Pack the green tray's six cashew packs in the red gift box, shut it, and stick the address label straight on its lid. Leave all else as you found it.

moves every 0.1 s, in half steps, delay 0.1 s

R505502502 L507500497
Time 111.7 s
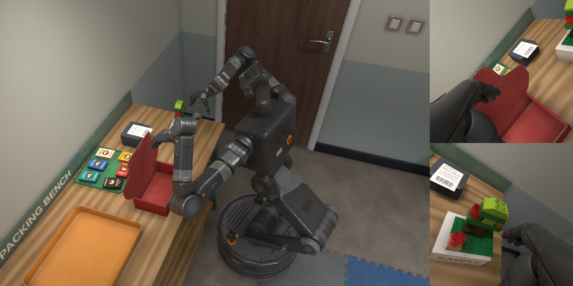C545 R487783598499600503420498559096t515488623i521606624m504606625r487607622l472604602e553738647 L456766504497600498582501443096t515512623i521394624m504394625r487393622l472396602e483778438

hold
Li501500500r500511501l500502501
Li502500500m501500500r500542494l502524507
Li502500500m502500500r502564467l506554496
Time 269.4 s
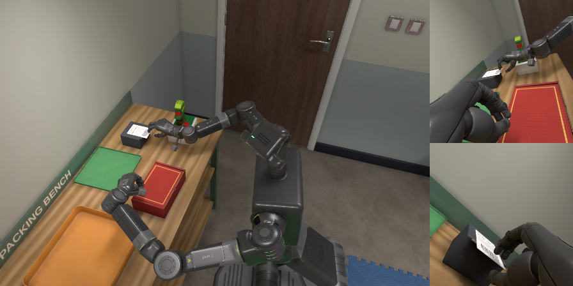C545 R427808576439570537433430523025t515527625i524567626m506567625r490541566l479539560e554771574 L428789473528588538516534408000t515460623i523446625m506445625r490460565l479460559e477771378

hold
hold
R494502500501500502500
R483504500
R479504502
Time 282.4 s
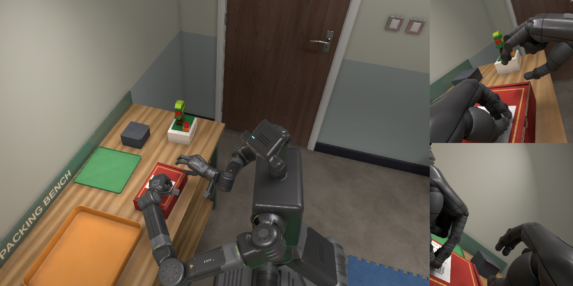C545 R469793505432557546449418526041t515519624i524574626m506574625r490540566l479539560e549814543 L456807487527588538517535408000t516456623i524448625m506448624r490458560l478459554e480780373

Lt500498500m500501500
Lm500501500
Li499502500
hold
R504504494
hold
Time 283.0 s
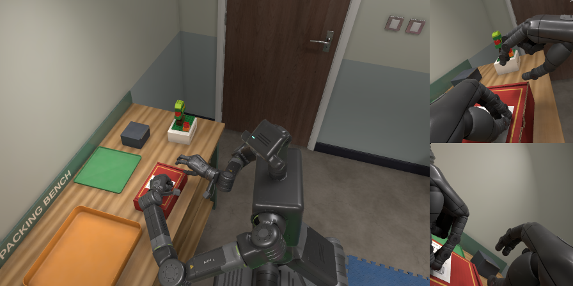C545 R469793505432557546449418526041t515519624i524574626m506574625r490540566l479539560e549814543 L456807487527588538517535408000t515456623i524448626m506449625r490458560l478459554e480780373

hold
hold
R485492501503506501500t500495500i500505500m500505500 L508482499t500501500i500500499m500498501r500501501l501501501
R469480510505512502500 L511458496t500513502i501488502m501488502r500501503l500500502
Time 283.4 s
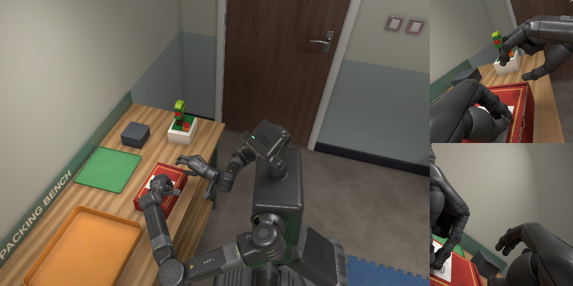C545 R469794505432557546449418526041t515519624i524574626m506574625r490540566l479539560e549814543 L456807487527588538517535408000t515456623i524448626m506449625r490458560l478459554e480780373

R462460523 L518432487t500526501i501477500m501479501r500501505l500500503e489470515
R468446534503500501500 L529420476t500528500i500474500m500476500r500501505l500500503e489464500
R482448532500494500500 L535414467i499483498m500482499r500500502e491466493
R496462523497490499500 L538420466r500500501e493474494
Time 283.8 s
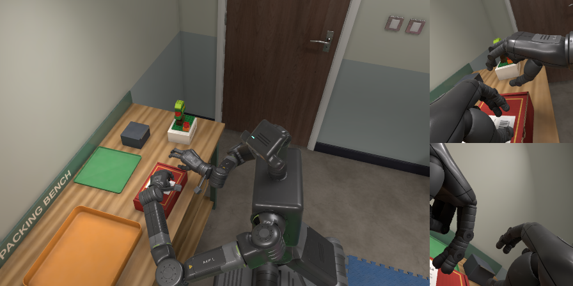C545 R461786510434556551451417527050t515514624i524579626m506579626r490540566l479539560e543811543 L458795484527588538517535408033t515477625i525429627m506430626r491460565l478460557e479773369

R504480509 L532436471t500503500l500501501e496482501
L522454479e497490508
R502502495 L513480489499498498500t500500501
hold
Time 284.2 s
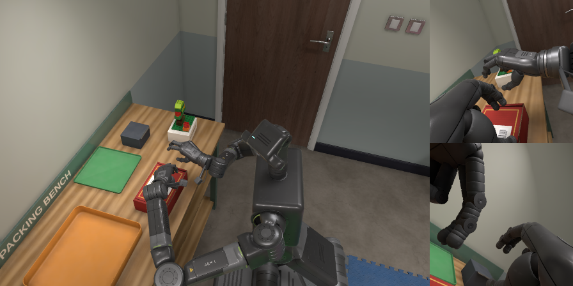C545 R461781514433557547449418527050t515514624i524579626m506579626r490540566l479539560e543808548 L464781478527589538516535408051t515486624i524421625m506420625r491460566l478461559e479766363

hold
hold
L504500500
hold
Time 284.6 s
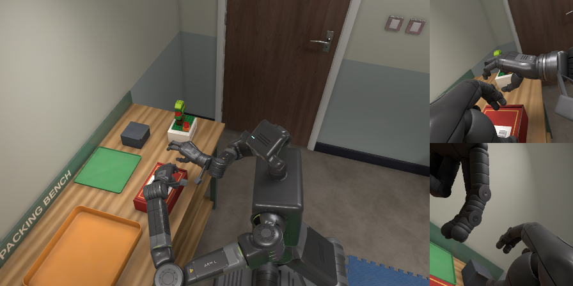C545 R460781514433557547449418527050t515514624i524579626m506579626r490540566l479539560e543808547 L465781478528588538517534408051t515486625i524421625m506420625r491460566l478461559e479765362

hold
hold
hold
hold
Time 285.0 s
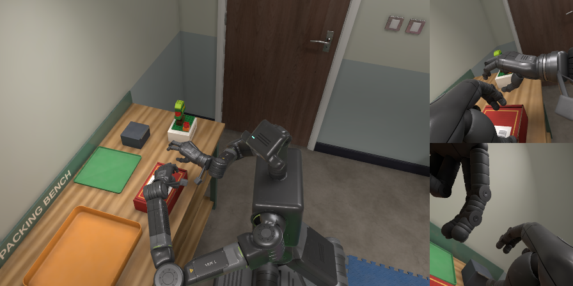C545 R460781514433557547449418527050t515514624i524579626m506579626r490540566l479539560e543808547 L465780478528588538517534408051t515486625i524421625m506420625r491460566l478461559e479765362

hold
hold
hold
hold
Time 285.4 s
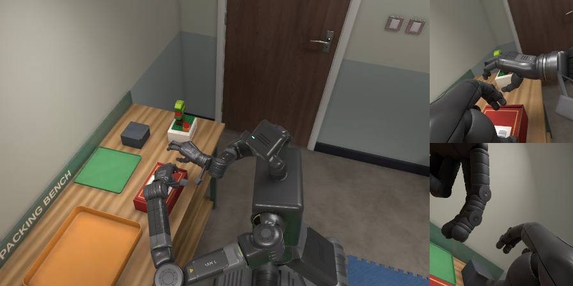C545 R460781514433557547449418527050t515514624i524579626m506579626r490540566l479539560e543808547 L465780478528588538517534408051t515486625i524421625m506420625r491460566l478461559e479765362

done
